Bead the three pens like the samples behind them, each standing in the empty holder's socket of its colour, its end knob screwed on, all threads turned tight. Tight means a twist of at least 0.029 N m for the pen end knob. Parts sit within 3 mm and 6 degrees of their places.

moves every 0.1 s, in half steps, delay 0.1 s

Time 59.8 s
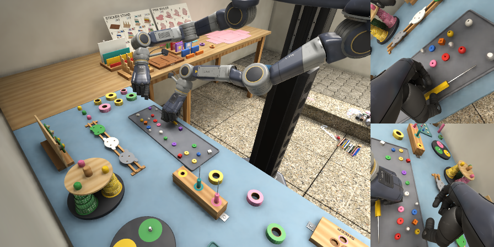C538 R459626456500600497506497400013t518527606i517567608m506543574r490540566l479539560e507580539 L485659456508599506574490567009t517470606i518436608m506456575r490460566l478461559e565588426

L502504499501500502500
L498498496500500504500
L496498491496500506500
L494498492494500507500
L495500493494500507500
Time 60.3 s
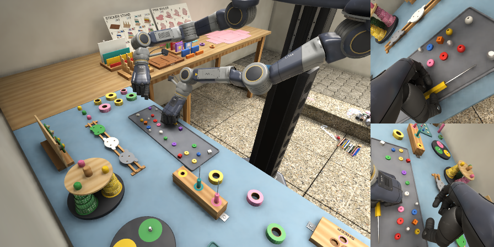C538 R459626456500600497506497400013t518527606i517567608m506543574r490540566l479539560e507580539 L484661455505600505574493567009t517470606i518436608m506456575r490460566l478461559e565589426

L498498496495500504500
hold
L504498498t501501500
hold
Lt500496500i500504500
Li501505500
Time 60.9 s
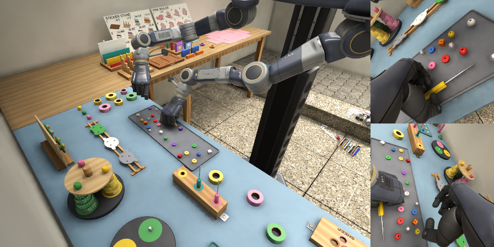C538 R459626456500600497506497400013t518527606i517567608m506543574r490540566l479539560e507580539 L483661454502600502574497567009t518470606i518436608m506456575r490460566l478461559e565588427

Li501505500
Lt500497500i500505500
Li500505500
Lt500502500i500501500
Lt501500499i501502498m500500499r500500499
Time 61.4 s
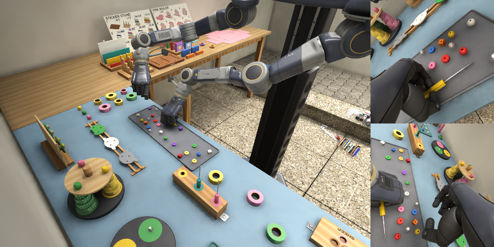C538 R459626456500600497506497400013t518527606i517567608m506543574r490540566l479539560e507580539 L483661454502600502574497567002t517466607i518442609m506456575r490460566l478461559e565588427

Lt501498498i501503497m500500497r500500497l501499498
hold
L504490498t500497499i500504499m500500497r500500497l501499497
L504482498m500500497r500500497
L503470497m500500497r500500497l500500498
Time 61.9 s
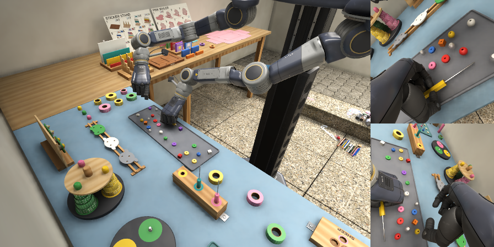C538 R459626456500600497506497400013t518527606i517567608m506543574r490540566l479539560e507580539 L483660454502600502574497567002t518466606i519443607m506456571r490460563l479460556e565589426

R504498498500502500500 L503460492503500501500t500497498m500500497r500500497l500500498
R507500495503508497500 L506460478509502507500m500500497r500500497l500500498
R510504492505516491500 L512468460517502515500e520534407
R512506486505524487500 L513476449525502518500m500500497r500499498l500499498
R515508483505528485500 L512482445528502521500
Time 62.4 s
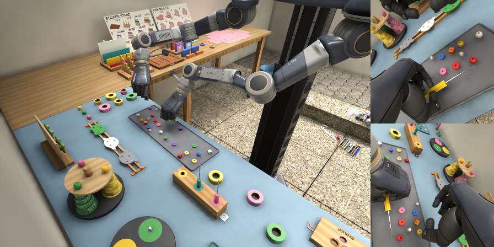C538 R460627455504600499497499400013t518527606i517567608m506543574r490540566l479539560e507579538 L484650448495599511575496566001t518466606i518443608m506456567r490460559l479460554e569596406

R516508482504530483500e494496496 L512484445528502521500
R516508482503532481500e494494496 L512484447528502521500m500499499r500499499
R515510483503534481500 L511484448528502521500
R516510482503532481500 L511486448528504521500
R516508482501532482500 L512486447529504518500
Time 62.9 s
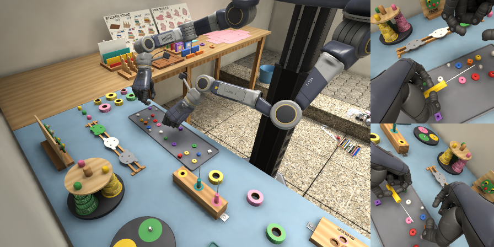C538 R464629450522598499468506406013t518527606i517567608m506543574r490540566l479539560e506579537 L486646434476589538578494563002t518466606i518443608m506455564r490458558l478459552e588608390

R516508482499532481500 L512484445529502518500
R516510482499532481500 L510484446530502520500
R516510482499532481500e501506497 L511486448530502520500
R516508482497532482500e502506499 L511486448527502519500
R516508482495534483500 L510486452527502517500
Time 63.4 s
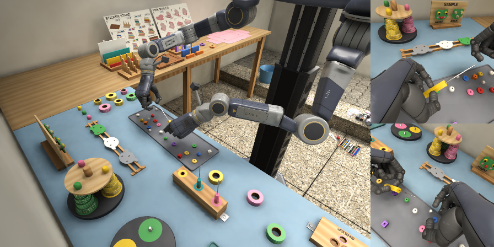C538 R469632444538592489442514420013t518527606i517567608m506543574r490540566l479539560e507582537 L487641420463570561580491559002t518466606i518443608m506455564r490458558l478459552e606614385

R516510482495534483500 L508488462521502513500e526498478
R516510482495532483500 L506492474515502509500
R516510482492532482500 L505496485
R516508482490532482500 L503498497503500501500
R517508484489532485500
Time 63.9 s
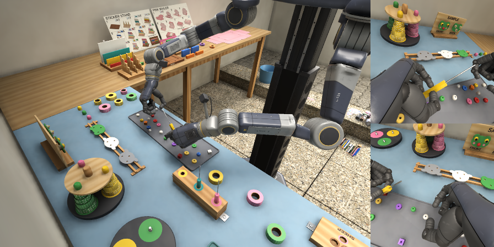C538 R473635438547583470423522440013t518527606i517567608m506543574r490540566l479539560e511588537 L488639412458556571582490556002t518466606i518443608m506455564r490458558l478459552e610614381

R516510482489532485500e522522501
R518510481489532485500
R518508481487532486500
R518508481486532487500
R518506481488532488500
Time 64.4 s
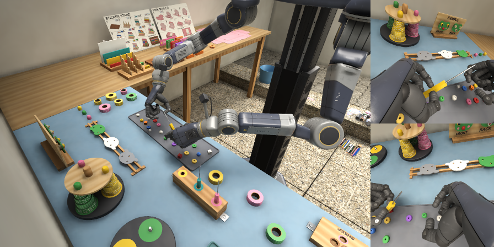C538 R477637433545571446411528464013t518527606i517567608m506543574r490540566l479539560e520596537 L488639413458556571582490556002t518466606i518443608m506455564r490458558l478459552e610614382

R520506481489526489500
R523506477491520493500
R531504470494512496500
R535502464e505520481
R535502464e498514479
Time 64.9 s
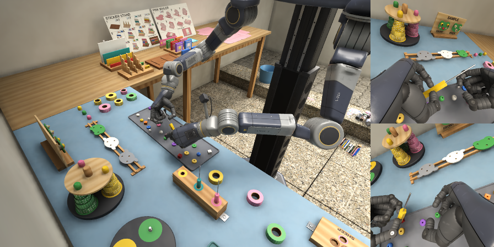C538 R483639425538563432408533479013t518527606i517567608m506543574r490540566l479539560e527604533 L488639413458556571582490556002t518466606i518443608m506455564r490458558l478459552e610614382

R531500470e500514480
R521498483
hold
hold
hold
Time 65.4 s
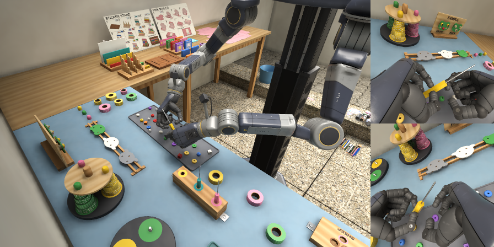C538 R488639420538563433408533478013t518527606i517567608m506543574r490540566l479539560e528606531 L488639413458556571582490556002t518466606i518443608m506455564r490458558l478459552e610614382

R501496493500504494500
R502490484496508486500
R502488480495510483500
R500490480496510484500
R501490482499506492500
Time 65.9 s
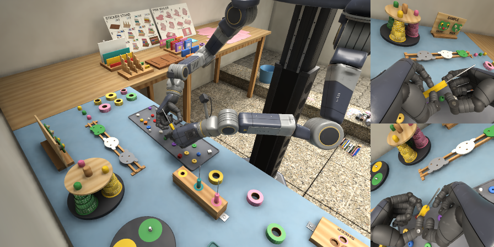C538 R488637416541556428411543484013t518527606i517567608m506543574r490540566l479539560e527608527 L488639413458556571582490556002t518466606i518443608m506455564r490458558l478459552e610614382

R501488482499502498500
hold
R503496497
hold
R503498501
Rt500504500i500496500
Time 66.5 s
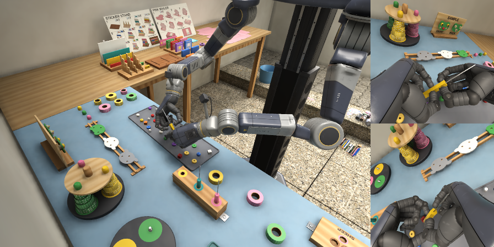C538 R488635413540556428411544484013t518527606i517567608m506543574r490540566l479539560e525608525 L488639413458556571582490556002t518466606i518443608m506455564r490458558l478459552e610614382

Rt500505500i500495500
hold
Ri501495500
Ri501495500 Lt499497499i501505498
Rt500502500i501495500
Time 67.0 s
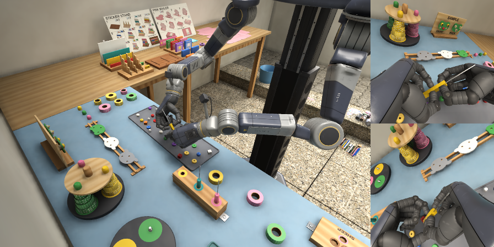C538 R488635413540556428411544484004t518532606i518560608m506543574r490540566l479539560e525608525 L488639413458556571582490556002t518466606i518443608m506455564r490458558l478459552e610614382

Rt500503500i500495500
Rt500498500i500495500
Rt500500499i500499499
Rt501503498i501497497m500500498r500500498l500501498
Rt501506497m500500497r500500497l501500497
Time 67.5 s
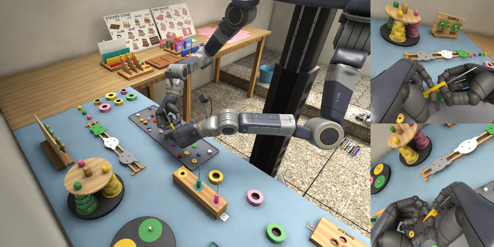C538 R488635413540556428411544484003t517532606i519556608m507543574r490540566l479539559e525608525 L488638413458556571582490556002t517466607i519444608m506455564r490458558l478459552e610614382

Rt501505498m500500497
Ri500495498m500500497r500500497l501500497
Ri501495498m500500497r500500497
Rm500500497l500500498
Rm500500497r500500497l500500498 Lt500498499i501503498
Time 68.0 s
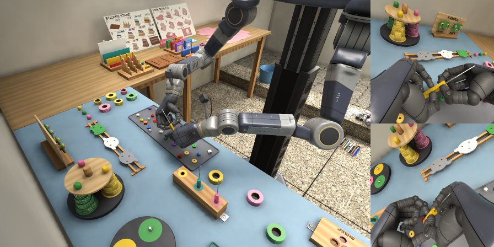C538 R488635413540556428411544484001t518534606i519557608m507544569r490540561l479539555e525608525 L488639413458556571582490556002t517466607i519444608m506455564r490458558l478459552e610614382

Lt500499499i500501499
Rm500500497r500501497l500501498 Lt500501500i500499500
Lt500503500i500498500
Rm500500497l500501498 Lt500505502i500496500
Rm500501498r499501498 Lt500505501i500495500
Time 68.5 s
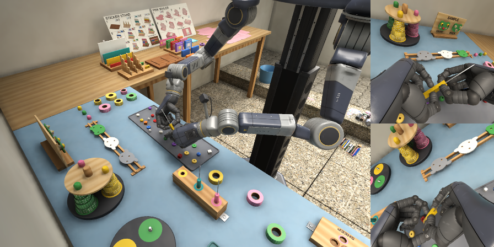C538 R488635413540556428411544484001t518534606i519557608m507544565r490541558l479540552e525608525 L488639413458556571582490556006t517469607i519441608m506455564r490458558l478459552e610614382

Lt500505501i499492500m500501504r500500503l500501503
Lt500502499m500500506r500500504l500501504
Rm500501499r500502499l500501499 Lm500500506r500501503l500501503
Lm500500506r500500502l500500502
Lr500500502l500500502
